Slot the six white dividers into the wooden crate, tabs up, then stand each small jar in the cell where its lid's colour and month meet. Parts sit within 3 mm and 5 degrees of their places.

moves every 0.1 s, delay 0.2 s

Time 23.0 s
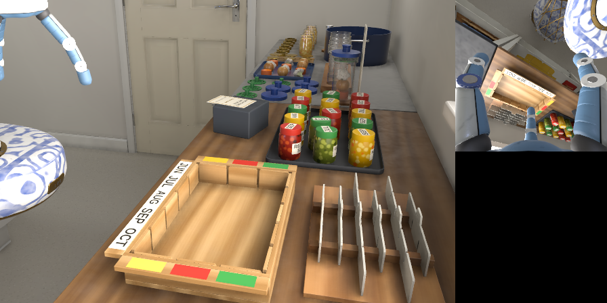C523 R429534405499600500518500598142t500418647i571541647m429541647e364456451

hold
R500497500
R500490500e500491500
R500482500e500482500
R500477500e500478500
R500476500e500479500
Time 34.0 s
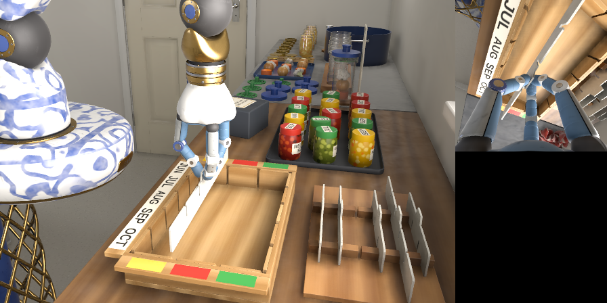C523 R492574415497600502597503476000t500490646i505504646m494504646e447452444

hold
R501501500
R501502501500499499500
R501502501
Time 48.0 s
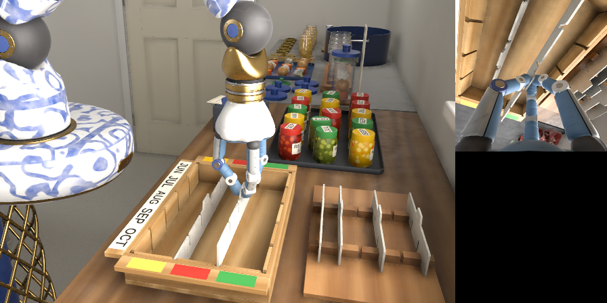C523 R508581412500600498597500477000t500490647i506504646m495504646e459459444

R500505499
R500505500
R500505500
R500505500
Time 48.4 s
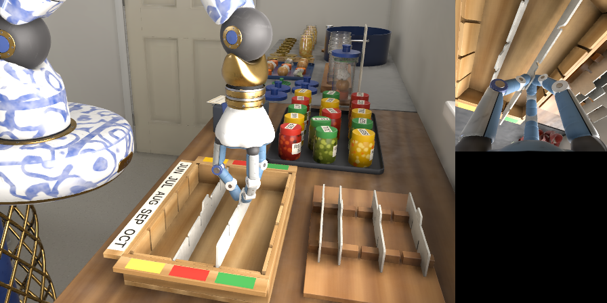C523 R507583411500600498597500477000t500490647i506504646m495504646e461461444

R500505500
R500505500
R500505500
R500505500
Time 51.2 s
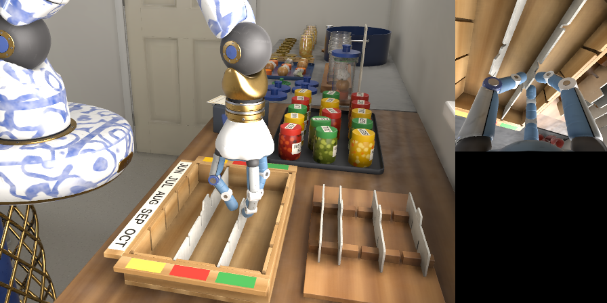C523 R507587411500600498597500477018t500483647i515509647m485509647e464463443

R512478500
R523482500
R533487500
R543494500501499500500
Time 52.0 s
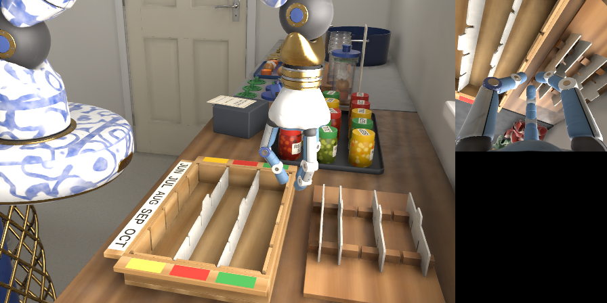C523 R530575411499600499597501477018t500483647i515509647m485509647e468467444

R515513500
R505509500
hold
hold
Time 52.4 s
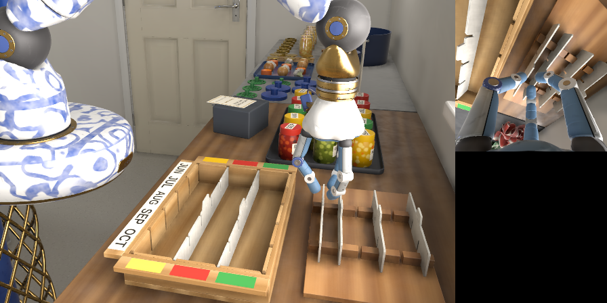C523 R541580411499600499598501478018t500483647i515509647m485509647e477477443

hold
R500506501
R500513501
R499516500
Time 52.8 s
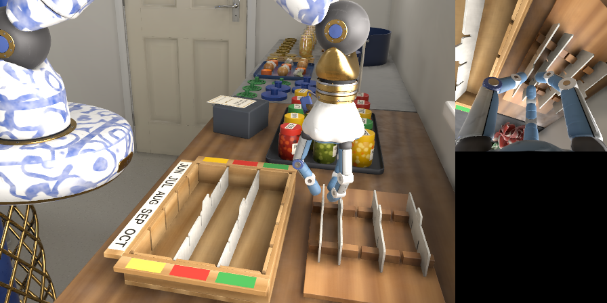C523 R541580411500600499598500478018t500483647i515509647m485509647e477478443

R499515500
R500509500
hold
hold
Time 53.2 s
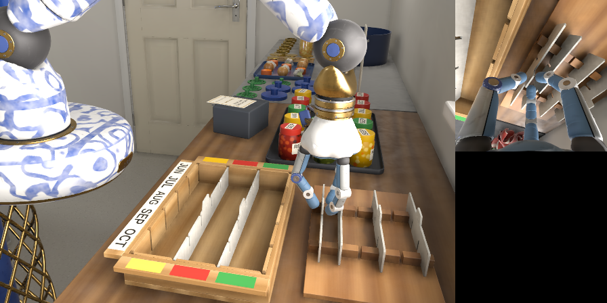C523 R541587411500600499598500478018t500483647i515509647m485509647e479480442

hold
Rt500505500i495497500m505497500
hold
Rt500505500i495497500m505497500
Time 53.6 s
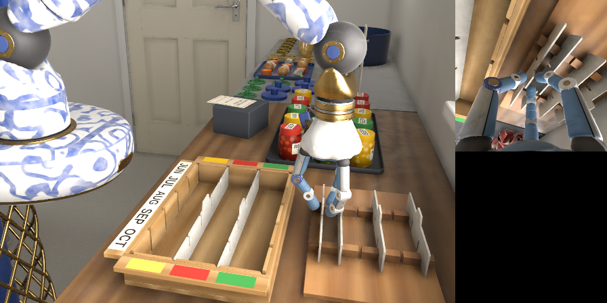C523 R541587411500600499598500478018t500483647i515509647m485509647e479481442

Rt500505500i495497500m505497500
Rt500505500i495497500m505497500
Rt500500499i494496499m501499499
Rt500504497i495496496m505496496
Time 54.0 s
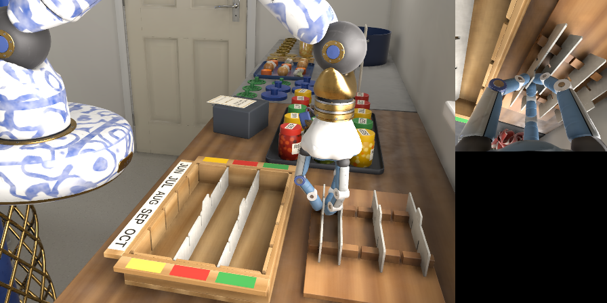C523 R541587411500600499598500478006t500489647i509506648m491506647e479481442

Rt500510495i490493493m510493493
Rt500515493i486491490m515491490
Rt500514493i486491490m515491490
R500496500i486490490
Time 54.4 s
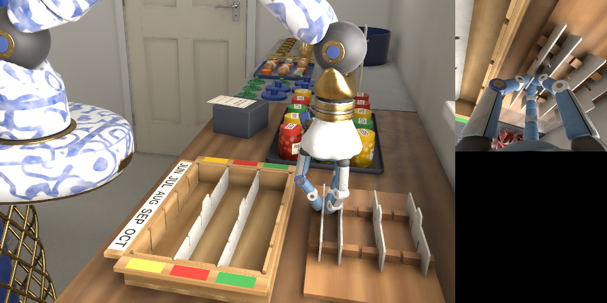C523 R541587411500600499598500478001t500490646i506504646m493504646e479481442

R500490500m514490491
R499480500
R499470500
R498469499500503500500
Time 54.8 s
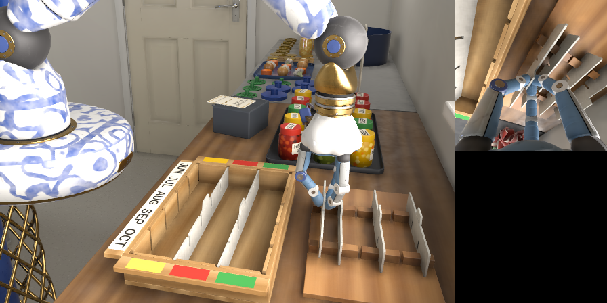C523 R541584411500600499598500478000t500491646i506504646m494505646e478480442

R496476498501509500500
R494482497501512500500i487489490m513489491
R493485496500513500500
R490487496500513500500e494492507
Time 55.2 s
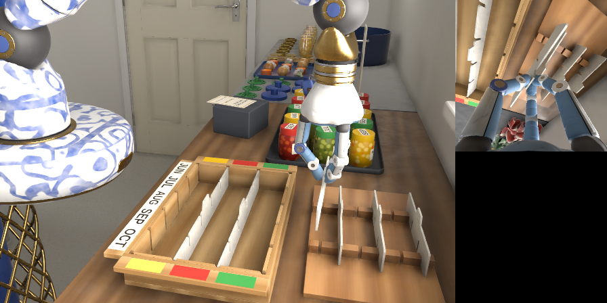C523 R540572411500600500595500470000t500491646i506504646m494504646e474474443

R488489495500513500500e493492506
R486491494500514500500
R483493493500515500500
R482494492500515500500
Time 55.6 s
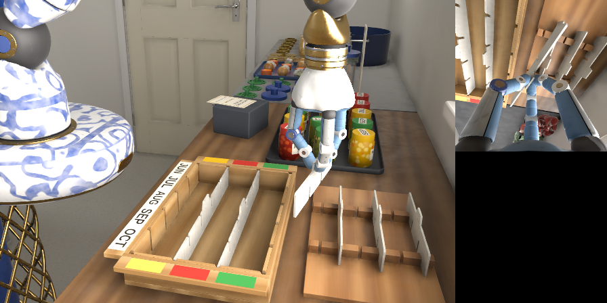C523 R535567409501600499587499451000t500490646i506504646m494504646e471470445

R480496491501517500500
R478498489501518500500
R478499489500518500500i488488490m512489491
R478500490500518500500
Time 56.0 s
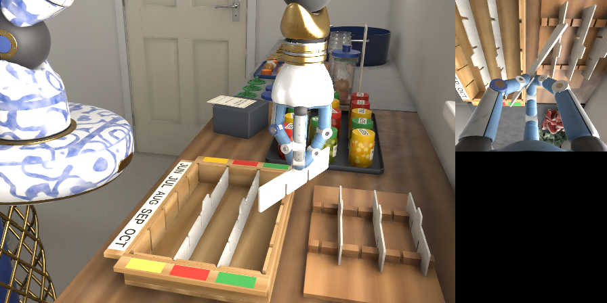C523 R527565405501600500573499431000t500490646i506504646m494504646e466465446

R479500491500518500500
R478500490501518500500
R478499490501518500500
R478500490500517500500
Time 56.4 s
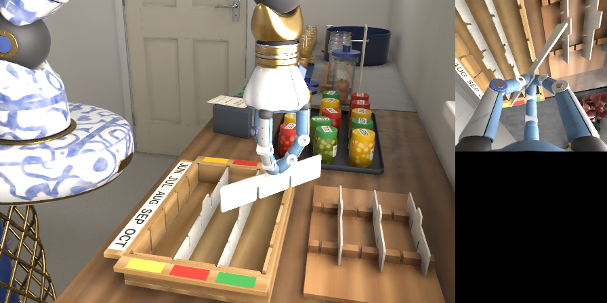C523 R517565401502600500551499414000t500490647i506504646m494504646e462462446

R478500490500517500500
R479501490501518500500
R478501490501518500500
R478502491500518500500t500514492m511488491
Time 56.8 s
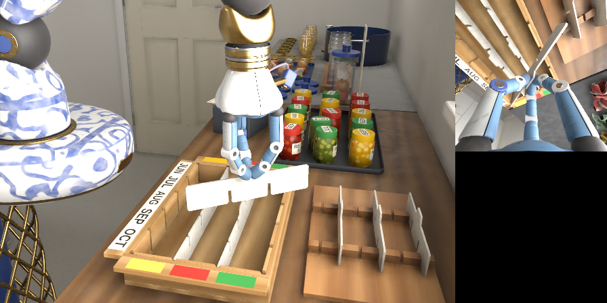C523 R507565396502600500526499403000t500490647i506504646m494504646e458459446

R479504491500518500500
R482506491501516500500
R486508493501514500500
R489509494500512500500
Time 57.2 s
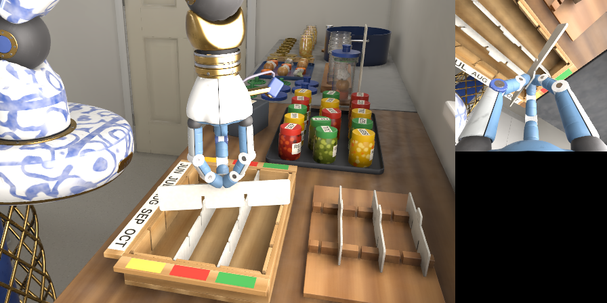C523 R498566392503600500499500400000t500490647i506504646m494503646e455457445

R492510496500510500500i489488491
R495512498500508500500
R498513499500506500500
R499510500500504500500
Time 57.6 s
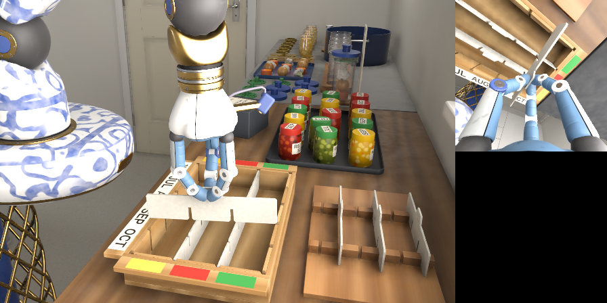C523 R494571390503600500481501402000t500490647i506503646m494503646e456457444

Rt500513493i485491490m515492490
R500501500500501499500
hold
hold
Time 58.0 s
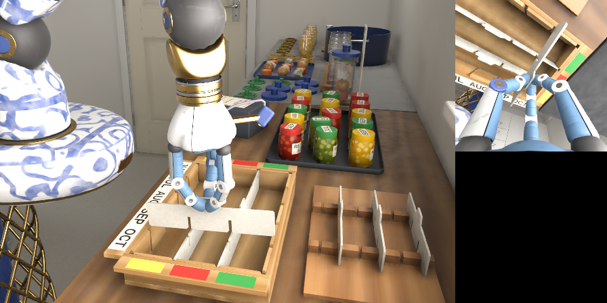C523 R493574390504600500476501403000t500490647i506504646m494504646e458459443

R499500500
R499501500500500501500
R499502500
R499503500
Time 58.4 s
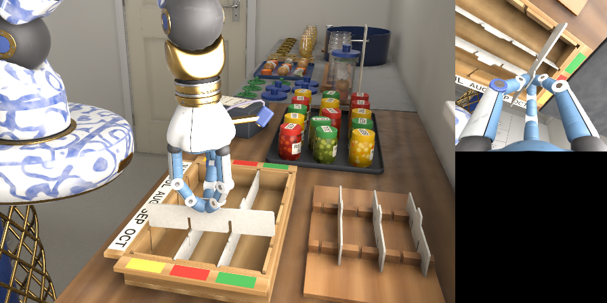C523 R493574390504600500476501403000t500490646i506504646m494504646e458459443

R499503500
R500503500
R500503500500501499500
R499503500
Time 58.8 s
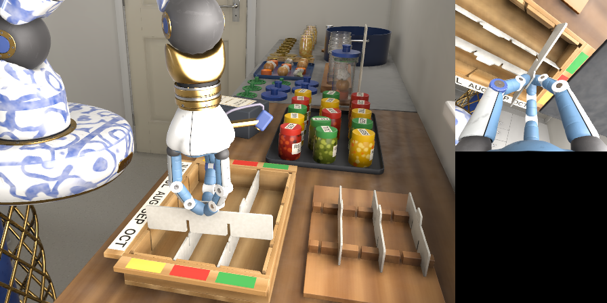C523 R493576390503600500476501403000t500490646i506504646m494504646e458459443

R499503500500500500500
R499503501
R499503500500500502500e507504503
R500503500501500504500
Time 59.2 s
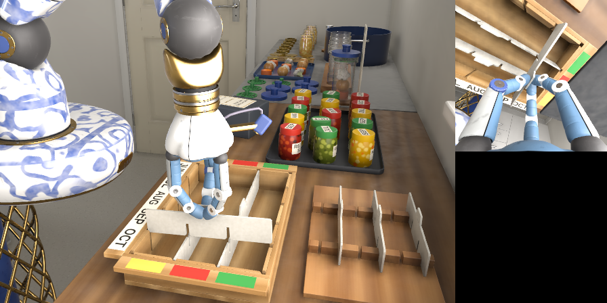C523 R493577390504600500475501403000t500490646i506504646m494504646e459460442

R502503500501500504500
hold
hold
hold
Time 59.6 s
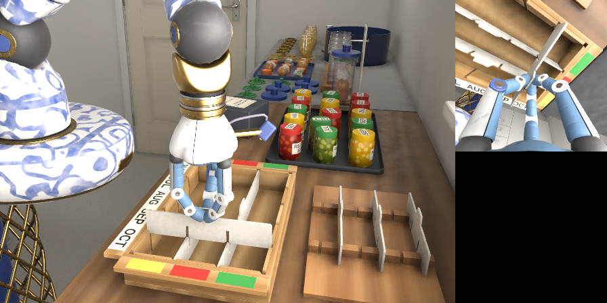C523 R493579390499600501475501403000t500490646i506504646m494504646e462462443

R500501500
R500502500i486490489
R501504499500500501500
R501506499
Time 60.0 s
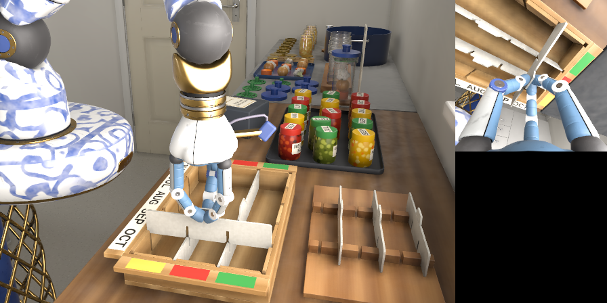C523 R493579390499600501475501403000t500490646i506504646m494504646e462462443

R501506500
R500506500
R499506500
R500506500
